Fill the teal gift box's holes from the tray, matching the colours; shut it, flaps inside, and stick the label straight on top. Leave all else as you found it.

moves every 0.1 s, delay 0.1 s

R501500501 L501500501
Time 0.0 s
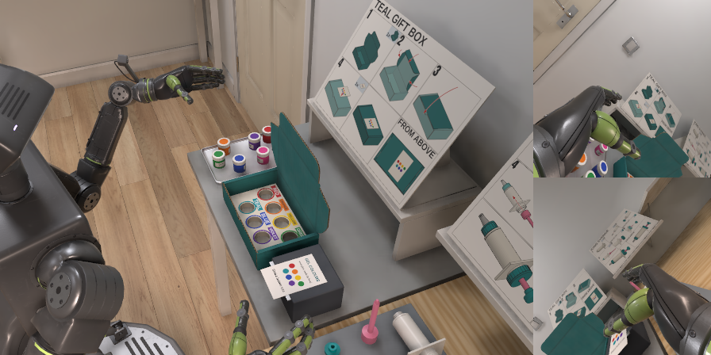C543 R509691373537487592590480461096t515488623i521606624m504606625r487607622l472604602e401732324 L463681529582494443444515419096t515512623i521394624m504394625r487393622l472396602e377746498

R501498501 L501498501
R500492501e500493500 L501493501e500493500
R500485501e499486501 L500486501e499485499
R501480501e500479500 L500480501e500480500
R501475501e501474494 L500476501e501478502
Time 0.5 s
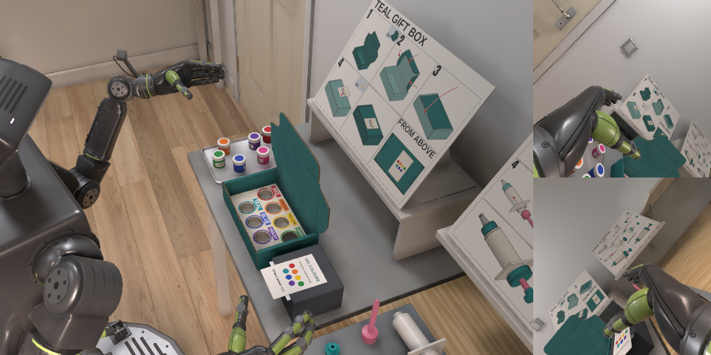C543 R509685373537487592590480461096t515488623i521606624m504606625r487607622l472604602e401726323 L463675529582494443444515419096t515512623i521394624m504394625r487393622l472396602e377740499

R501474501e501473492 L501474500e502477503
R500477501e500477497 L501477500e501479502
R500480501e500481500 L501480501e500480500
R501480501e500481501 L500481501e500481500
R501480501e500481501 L500481501e499480499
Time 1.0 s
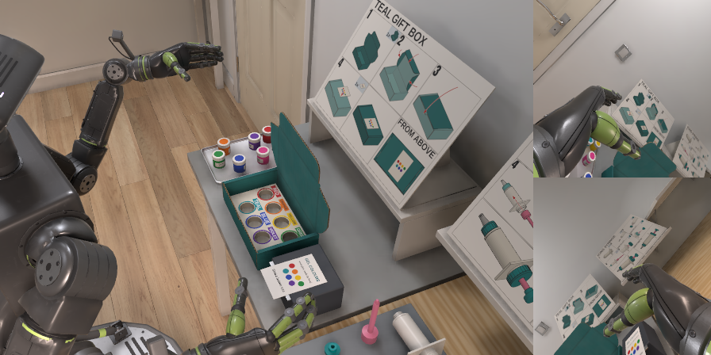C543 R509672373537487592590480461096t515488623i521606624m504606625r487607622l472604602e402713321 L463663529582494443444515419096t515512623i521394624m504394625r487393622l472396602e378728499

R500479500e500480501 L501480501e499480500
R500480500e499481502 L501481501e500480499
R500480501e500481501 L500481501e500480499
R501480501e500481500 L500481501e500480500
R501481501e500482502 L500482501e499481499
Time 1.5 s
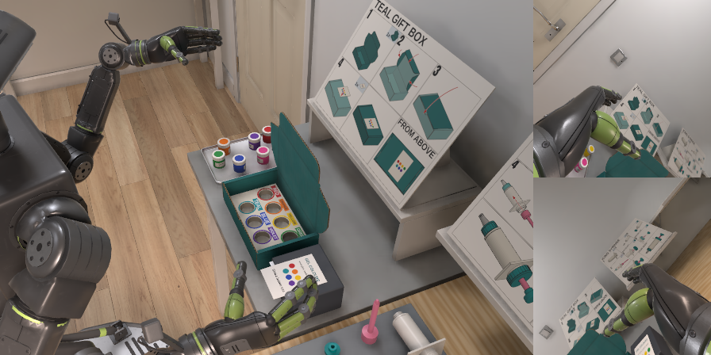C543 R509661373537487592590480461096t515488623i521606624m504606625r487607622l472604602e401702321 L463652529582494443444515419096t515512623i521394624m504394625r487393622l472396602e378717499

R500486501e499488510 L501486501e498482496
R500493501e498495509 L501493501e498490497
L500498500
hold
hold
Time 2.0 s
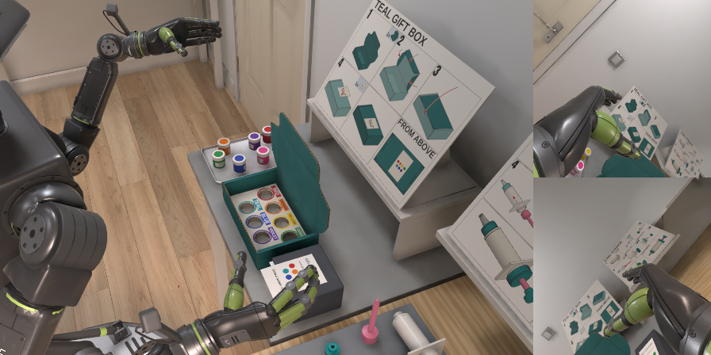C543 R509658373537487592590480461096t515488623i521606624m504606625r487607622l472604602e401699324 L463648529582494443444515419096t515512623i521394624m504394625r487393622l472396602e377713498

hold
hold
B499501493
B496502479
B493504461
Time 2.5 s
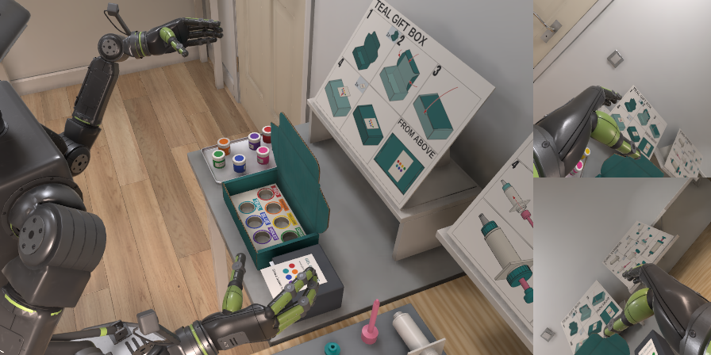C543 R507658370540487591589480458096t515488623i521606624m504606625r487607622l472604602e398699323 L466648527580495440442515420096t515512623i521394624m504394625r487393622l472396602e379712498

B490506447
B489507440
L499499501 B489506440
B491506446
B493505459
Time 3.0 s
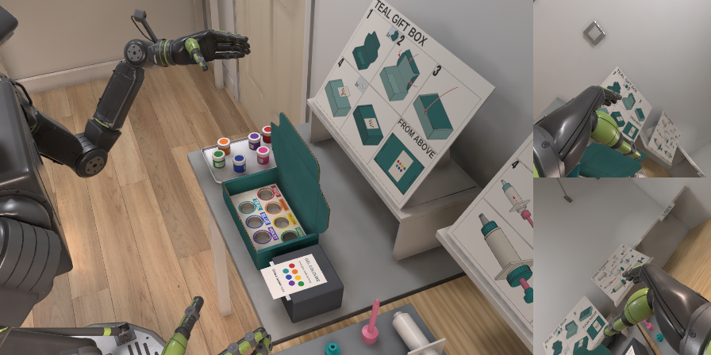C543 R491657347557487581579480442096t515488623i521606624m504606625r487607622l472604602e378699323 L481648509567494426427515433096t515512623i521394624m504394625r487393622l472396602e389712498

B496503476
hold
hold
hold
hold
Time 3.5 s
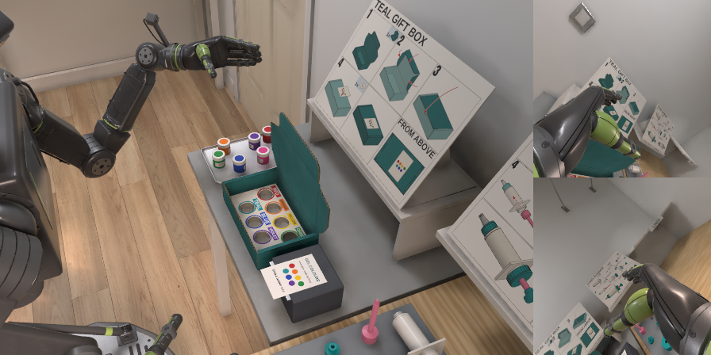C543 R486658341561487578575480437096t515488623i521606624m504606625r487607622l472604602e368699324 L486648503562494422423515438096t515512623i521394624m504394625r487393622l472396602e394712498

hold
hold
Li499500500m500505500r500501500
Li497500500m500529496r500518501l500505503
Li496500500m501553477r501547490l503533506
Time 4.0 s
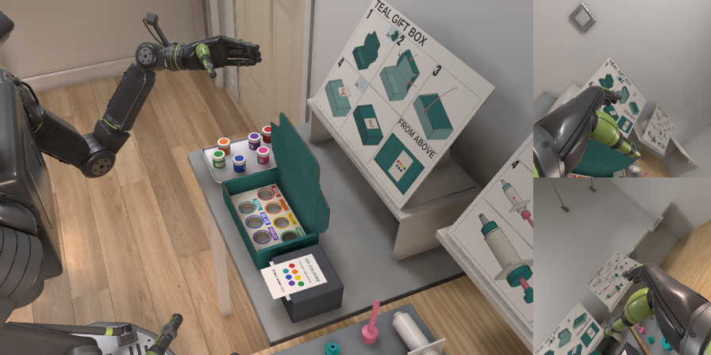C543 R485657341561487578575480437096t515488623i521606624m504606625r487607622l472604602e368699324 L485648503562494422423515438096t515512623i520394624m504403625r487398622l472397603e394712498

Li495500500m502553460r502563461l507560489
Lm502532455r502545450l507558460
Lr501518457l502530455
Lm500501489l501505469
Lm500500497r501500493l501499491
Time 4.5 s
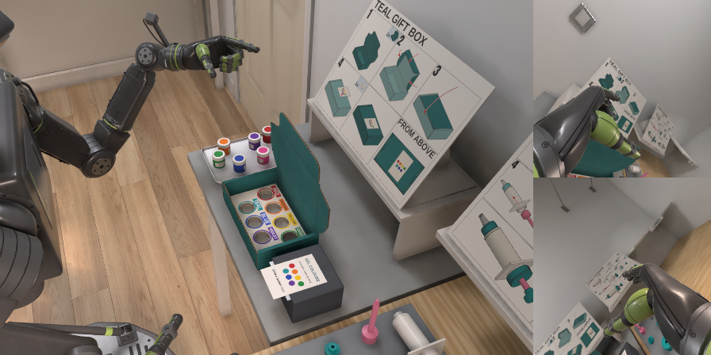C543 R485657341561487578575480437096t515488623i521606624m504606625r487607622l472604602e368699324 L485648503562494422423515438072t515512623i515395624m506456576r489460569l478461564e394712498

Ll501500498
Lr500500499l500500498
Lr500500499l500500498
hold
Rm500498500
Ri498500500m500481499r500489501l500498501 Ll500500499
Ri496500500m500456485r500458494l502476507
Ri495500500m502445462r502437467l506446496
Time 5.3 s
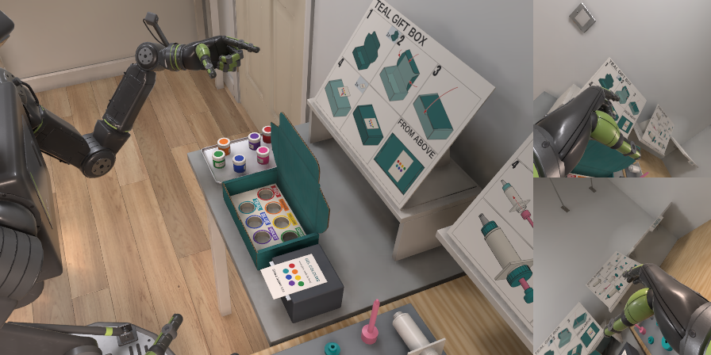C543 R485657341561487578575480437096t515488623i520606624m504594625r487600622l472602603e368699324 L485648503562494422423515438072t515512623i515395624m506456575r490460566l478461560e394712498

Rm502458456r503449447l507439468
Ri498500500m502482469r502476456l504462454
Rr501496479l502488463
Rm500499494l500500484
Rm500500495r500501495l501500494
